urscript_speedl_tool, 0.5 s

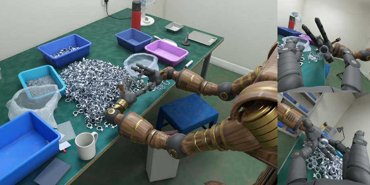R 41 741 993, -70 -21 -68, -42 -66 63, 25, tips 0 -23 145, 23 89 140, 0 20 146, -23 90 139. L 29 739 978, 52 -21 83, 79 -26 -56, 111, tips 0 65 149, 23 -76 146, 0 -64 150, -23 -76 146. Camera 887, 2 63 77, 100 -3 0

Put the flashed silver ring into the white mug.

speedl(in_tool([0.000, 0.000, 0.000, 0.00, 0.00, 0.00]), a=5) # right
rq_move(235) # right
set_thumb([0.000, 0.000, 0.000]) # right
set_index([0.000, 0.000, 0.000]) # right
set_middle([0.000, 0.000, 0.000]) # right
set_ring([0.000, -0.001, -0.001]) # right
speedl(in_tool([0.017, -0.002, -0.013, 0.02, -0.03, 0.05]), a=5) # left
rq_move(26) # left
set_thumb([0.000, -0.024, -0.001]) # left
set_index([0.000, 0.026, -0.001]) # left
set_middle([0.000, 0.021, -0.002]) # left
set_ring([0.000, 0.026, -0.001]) # left
